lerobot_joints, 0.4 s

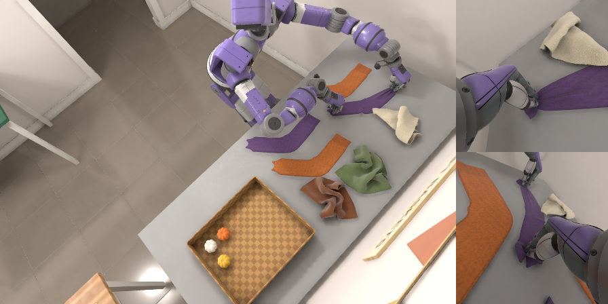R joints 93 28 -85 110 33 -72 63, 495 18 16, 0 0 -100, 92 38 0, 0, tips 14 42 124, 21 48 125, 4 50 125, -12 47 121. L joints 95 33 -65 54 61 -50 9, 710 253 17, 0 0 -100, -98 17 0, 0, tips 15 -38 125, 22 -52 126, 3 -50 125, -13 -47 122. Torso joints 385. Base. Camera 691 -830 1311, -38 26 -89, 82 54 -19
{"right_j1.pos": 93.2, "right_j2.pos": 28.4, "right_j3.pos": -85.0, "right_j4.pos": 110.4, "right_j5.pos": 32.9, "right_j6.pos": -72.2, "right_j7.pos": 63.5, "right_grip.pos": 0, "right_thumb_x.pos": 14.3, "right_thumb_y.pos": 42.3, "right_thumb_z.pos": 124.2, "right_index_x.pos": 21.4, "right_index_y.pos": 48.4, "right_index_z.pos": 125.0, "right_middle_x.pos": 3.5, "right_middle_y.pos": 50.0, "right_middle_z.pos": 125.4, "right_ring_x.pos": -12.5, "right_ring_y.pos": 47.0, "right_ring_z.pos": 121.4, "left_j1.pos": 94.7, "left_j2.pos": 33.5, "left_j3.pos": -64.9, "left_j4.pos": 54.3, "left_j5.pos": 61.4, "left_j6.pos": -49.7, "left_j7.pos": 9.1, "left_grip.pos": 0, "left_thumb_x.pos": 15.3, "left_thumb_y.pos": -38.2, "left_thumb_z.pos": 125.4, "left_index_x.pos": 21.6, "left_index_y.pos": -52.2, "left_index_z.pos": 126.2, "left_middle_x.pos": 2.8, "left_middle_y.pos": -49.5, "left_middle_z.pos": 124.5, "left_ring_x.pos": -12.8, "left_ring_y.pos": -46.9, "left_ring_z.pos": 121.7, "t1.pos": 385.0, "forward.pos": 0.0, "left.pos": 0.0, "turn_left.pos": 0.0}

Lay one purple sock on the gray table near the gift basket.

{"right_j1.pos": 93.7, "right_j2.pos": 28.4, "right_j3.pos": -84.5, "right_j4.pos": 111.9, "right_j5.pos": 33.6, "right_j6.pos": -73.9, "right_j7.pos": 63.9, "right_grip.pos": 0, "right_thumb_x.pos": 18.8, "right_thumb_y.pos": 70.6, "right_thumb_z.pos": 110.4, "right_index_x.pos": 18.6, "right_index_y.pos": 32.0, "right_index_z.pos": 117.4, "right_middle_x.pos": 4.7, "right_middle_y.pos": 41.0, "right_middle_z.pos": 120.5, "right_ring_x.pos": -12.4, "right_ring_y.pos": 47.2, "right_ring_z.pos": 121.1, "left_j1.pos": 94.8, "left_j2.pos": 35.1, "left_j3.pos": -64.7, "left_j4.pos": 57.3, "left_j5.pos": 61.0, "left_j6.pos": -51.0, "left_j7.pos": 10.5, "left_grip.pos": 0, "left_thumb_x.pos": 19.0, "left_thumb_y.pos": -71.1, "left_thumb_z.pos": 109.8, "left_index_x.pos": 19.0, "left_index_y.pos": -32.2, "left_index_z.pos": 116.9, "left_middle_x.pos": 4.1, "left_middle_y.pos": -43.0, "left_middle_z.pos": 120.9, "left_ring_x.pos": -12.8, "left_ring_y.pos": -46.8, "left_ring_z.pos": 121.7, "t1.pos": 384.9, "forward.pos": -0.1, "left.pos": -0.3, "turn_left.pos": 0.0}
